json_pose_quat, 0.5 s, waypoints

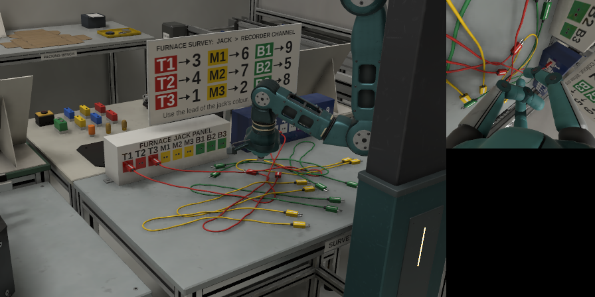R 340 61 84, 56 -43 -71, 54 -46 71, 22, tips 0 29 104, 12 7 153, -12 7 152. Base. Camera -836 1017 730, 76 -53 -39, -57 -82 3
{"arm": {"position": [0.340, 0.061, 0.084], "rotation": [0.341, 0.836, 0.394, 0.175], "gripper": 0.022, "thumb": [0.000, 0.029, 0.104], "index": [0.012, 0.007, 0.153], "middle": [-0.012, 0.007, 0.152]}, "base": [0.000, 0.000, 0.000]}

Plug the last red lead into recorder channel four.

{"arm": {"position": [0.324, 0.010, 0.051], "rotation": [0.350, 0.856, 0.353, 0.140], "gripper": 0.021, "thumb": [0.000, 0.030, 0.107]}, "base": [0.000, 0.000, -0.002]}
